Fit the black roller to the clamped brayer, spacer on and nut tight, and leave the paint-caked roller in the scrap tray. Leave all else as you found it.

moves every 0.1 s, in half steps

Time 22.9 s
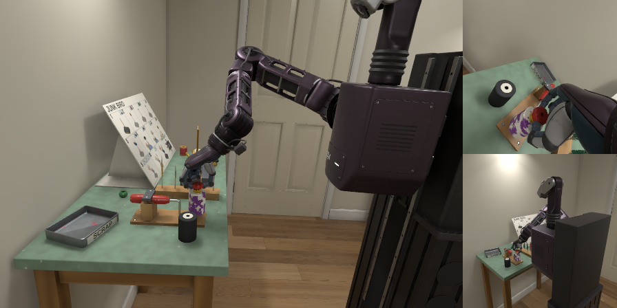C517 R482577412500600500404500474011t513523591i518556592m506538553r491536547l482536543e512497474

R500500500500406500500t498512494i501485493e539546582
R500502500500400500500t500510495i499486493e535526559
R502502500500402498500
R502502500498416498500t500509496i503486494e503442475
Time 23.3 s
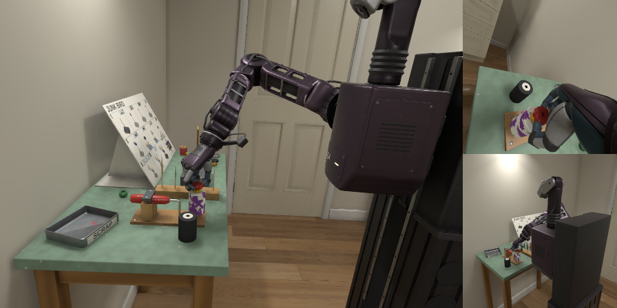C517 R483577412501600501438501422012t513523590i514557592m506538553r491536547l482536543e518501484

R498500500498436500500t500508496i503486494e497448468
R498500500498450502500t500508497e498500496
R498500500500456502500i501487495e501554528
R500500500500456500500
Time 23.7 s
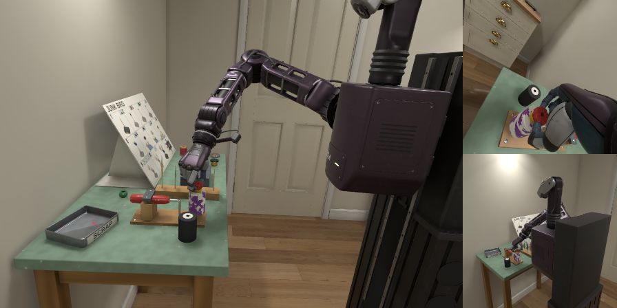C517 R482577412499600500466500406012t513522590i514556592m506538553r491536547l482536543e517498483

R500500500500442498500e498598532
R500500500500420498500
R500500500500400498500
R500500500500390500500
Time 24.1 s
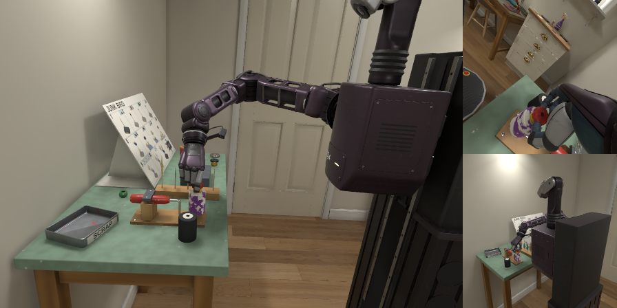C517 R482577412500600500518500402012t514522590i514556592m506538553r491536547l482536543e515515485

R500500500500396500500e460530446
R500500500500410500500
R500500500500436498500e473502455
R500500500500466498500
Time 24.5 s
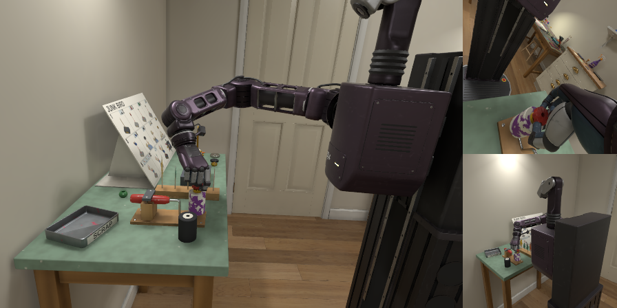C517 R482577412500600499565500424012t513522590i514556592m506538553r491536547l482536543e509519476

hold
hold
hold
R500500498500500500500
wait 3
R500500500502502500500t501505498i502492497
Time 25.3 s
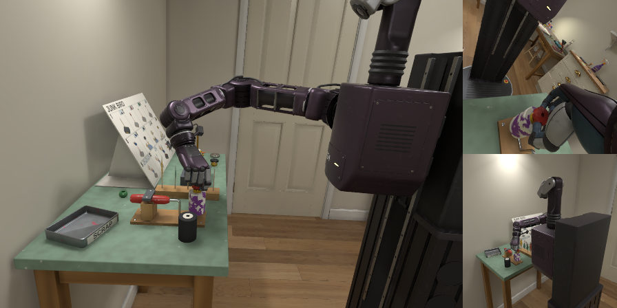C517 R482577412500600499567499425012t513522590i514556592m506538553r491536547l482536543e508519475

R500500500502508500500t500501500i500498500
R498500500502520500500t500498500i500501500
R500500498500538500500t499496500i499503499
R500500498500572500500t499493500i499506499m500500501r500499501l500499501e529484545
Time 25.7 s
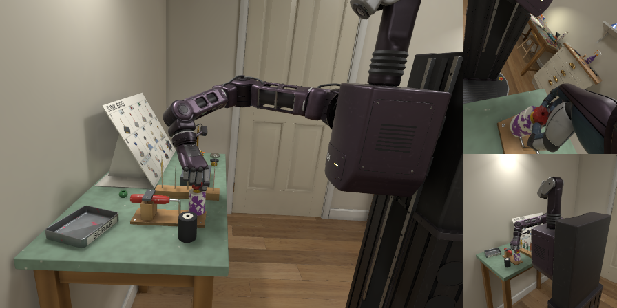C517 R482577412500600500553500415017t512519591i514560592m506538553r491536547l482535543e509519477

R500500498500600500500t500495500i499506499m500499505r500500503l501498502
R500498500500612500500m500500505r500499503l501497503e544452553
R504498498500610500500t501500500i500501500m500500505r500497504l500499504
R504498496498594500500i500499500m500500505r500499505e523418508
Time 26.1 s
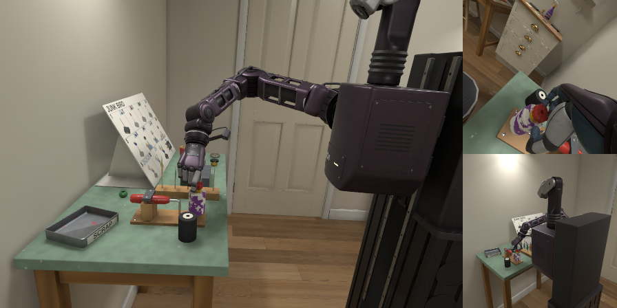C517 R482578412500600501487501401023t513515591i513565592m506537559r492534551l482533546e516511486

R504498496498574500500l500500502
R502498498498558500500i500499500r500501503l501499502
R504498498500552498500l501499502e504452483
R506500497500554498500e505512511
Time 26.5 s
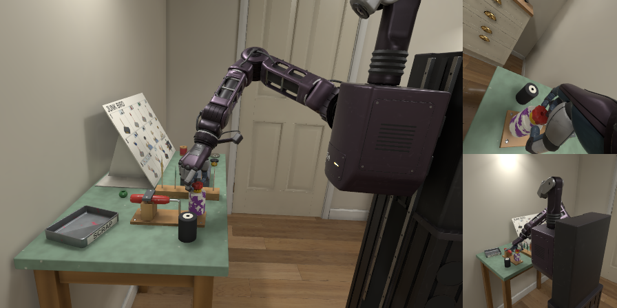C517 R482577412500600500451501413022t513516591i513564592m506537562r492534555l482532549e517496482

R504500498500574498500e507578542
R498498500500598502500l500501501
R496498502500616502500
R498498498500624502500m499500501e457526452
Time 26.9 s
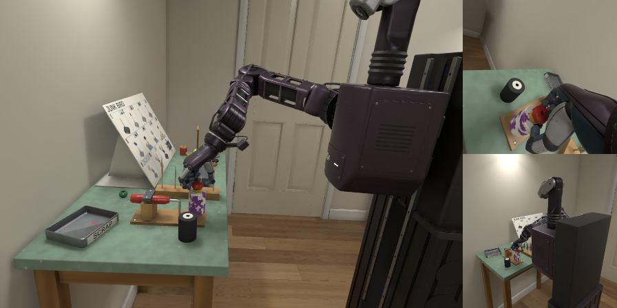C517 R482577413501600500409501458022t513516591i513564592m506537562r492534555l482533550e517509486

R500498496500624502500e444478414
R502498496500624502500e442434378
R502500498502622502500e452412354
R502500500502622500500e471408344
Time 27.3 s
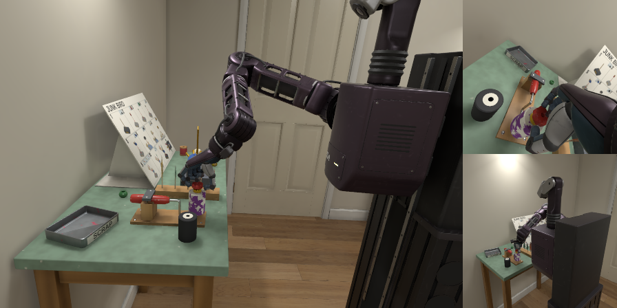C517 R482577412500600499406501535022t513516591i513564592m505537563r492534555l482533550e507501467

R502498500504624500500e487418343
R504498500504624498500m501500500e503428349
R502498500502624500500e508452368
R502498498502622500500e504484407
